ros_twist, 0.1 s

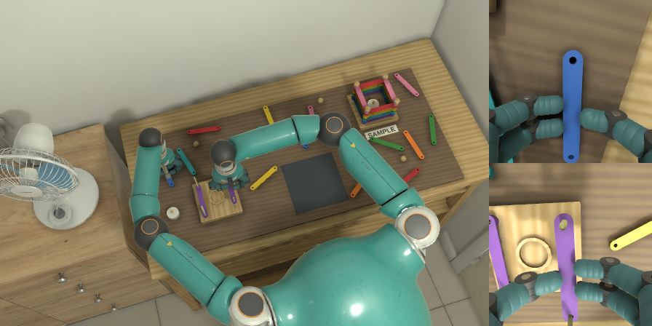R 485 112 90, 0 0 -100, -19 -98 0, 9, tips 0 -16 130, 12 11 130, -12 11 131. L 659 272 13, 0 1 -100, 6 100 1, 13, tips 0 16 130, 12 -14 131, -12 -13 131. Base. Camera -129 252 1585, 40 -13 -91, -44 -90 -7

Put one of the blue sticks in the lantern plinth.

right_twist: {linear: {x: -0.002, y: 0.000, z: -0.114}, angular: {x: 0.00, y: 0.00, z: 0.00}}
right_gripper: {position: 0.000}
right_thumb: {thumb_x: 0.000, thumb_y: 0.000, thumb_z: 0.000}
right_index: {index_x: 0.000, index_y: 0.000, index_z: 0.000}
right_middle: {middle_x: 0.000, middle_y: 0.000, middle_z: 0.000}
left_twist: {linear: {x: 0.000, y: 0.000, z: 0.000}, angular: {x: 0.00, y: 0.00, z: 0.00}}
left_gripper: {position: 0.010}
left_thumb: {thumb_x: 0.000, thumb_y: 0.045, thumb_z: 0.002}
left_index: {index_x: 0.000, index_y: -0.030, index_z: 0.002}
left_middle: {middle_x: 0.000, middle_y: -0.030, middle_z: 0.001}
cmd_vel: {linear: {x: 0.000, y: 0.000}, angular: {z: 0.00}}
